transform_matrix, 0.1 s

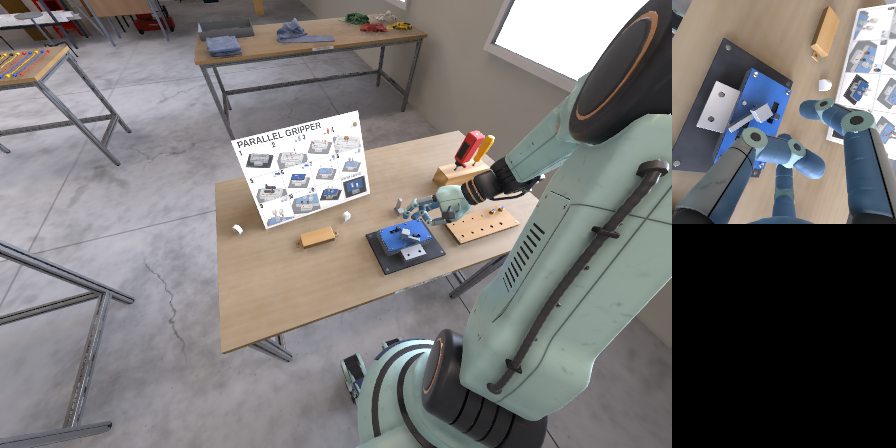R 333 -148 142, 27 59 -76, 96 -8 28, 38, tips 0 28 102, 23 13 147, -23 14 146. Base. Camera 41 187 658, 55 -19 -81, -32 -95 0
matrix: -0.105 0.958 0.266 0.333 0.803 -0.076 0.591 -0.148 0.586 0.276 -0.762 0.142; gripper: 0.038; thumb: 0.000 0.028 0.102; index: 0.023 0.013 0.147; middle: -0.023 0.014 0.146
base: 0.000 0.000 0.000

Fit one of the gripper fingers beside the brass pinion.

matrix: -0.246 0.924 0.294 0.330 0.798 0.021 0.603 -0.147 0.550 0.383 -0.742 0.141; middle: -0.023 0.013 0.146
